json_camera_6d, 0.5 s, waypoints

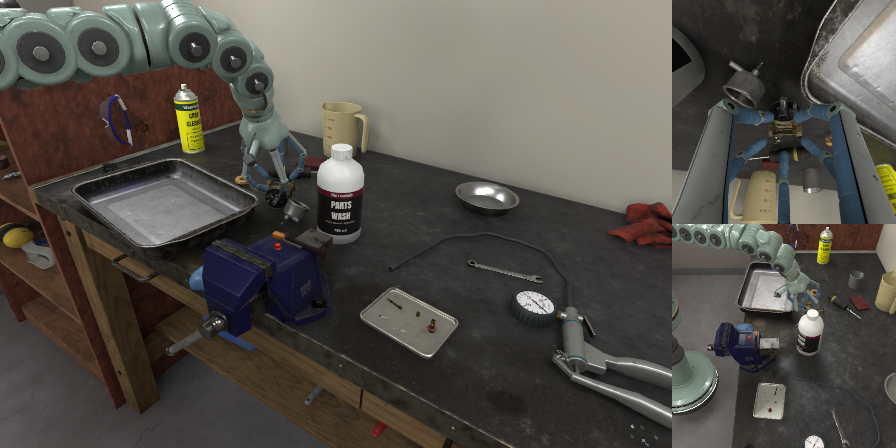R -134 -103 916, 5 54 84, -45 -74 50, 55, tips 0 -35 191, 32 -10 191, 19 27 191, -19 27 191, -32 -10 191. Camera 456, 3 -86 -51
{"arm": {"position": [-0.134, -0.103, 0.916], "rotation": [-0.893, 0.401, -0.204, -0.447, -0.742, 0.500], "gripper": 0.055, "thumb": [0.000, -0.035, 0.191], "index": [0.032, -0.010, 0.191], "middle": [0.019, 0.027, 0.191], "ring": [-0.019, 0.027, 0.191], "little": [-0.032, -0.010, 0.191]}}

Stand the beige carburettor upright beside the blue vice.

{"arm": {"position": [-0.130, -0.106, 0.941], "rotation": [-0.915, 0.384, -0.121, -0.390, -0.774, 0.498], "gripper": 0.059, "thumb": [0.000, -0.036, 0.192], "index": [0.035, -0.011, 0.192], "middle": [0.021, 0.029, 0.192], "ring": [-0.021, 0.029, 0.192], "little": [-0.035, -0.011, 0.192]}}
